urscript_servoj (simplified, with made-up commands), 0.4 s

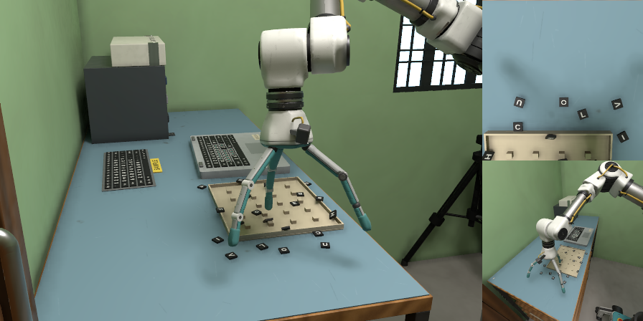R joints 126 12 -124 100 123 -51 97, 580 66 49, -1 19 -98, 88 -47 -10, 175, tips 0 -124 183, 107 62 182, -107 62 182. Torso joints 281. Base. Camera 796 733 415, -19 -93 -33, -98 20 0
servoj([2.2001, 0.2128, -2.1694, 1.7491, 2.1489, -0.8940, 1.6986])
rq_move(0)
set_thumb([0.000, -0.124, 0.183])
set_index([0.107, 0.062, 0.182])
set_middle([-0.107, 0.062, 0.182])
set_torso([0.281])
set_base([0.000, 0.000, 0.0000])

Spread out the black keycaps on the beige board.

servoj([2.1699, 0.1916, -2.1835, 1.7440, 2.1211, -0.8639, 1.7178])
set_index([0.107, 0.062, 0.183])
set_middle([-0.108, 0.063, 0.182])
set_base([0.000, 0.000, -0.0001])
